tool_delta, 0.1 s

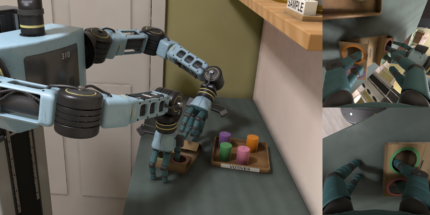R 30 579 904, 1 100 2, 39 -2 92, 68, tips 19 -43 131, 19 42 131, -19 42 131, -19 -42 131. L 106 526 1031, -40 68 -62, -16 -72 -68, 60, tips 19 38 131, 19 -38 131, -19 -38 131, -19 39 131. Base. Camera 593, 1 39 92, 100 -3 0

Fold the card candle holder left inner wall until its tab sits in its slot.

R500499509501500500505t500498500i500503500m500505500r500498500 L501509502502497497501t500500500i500500500m500499500r500501501 B500500500
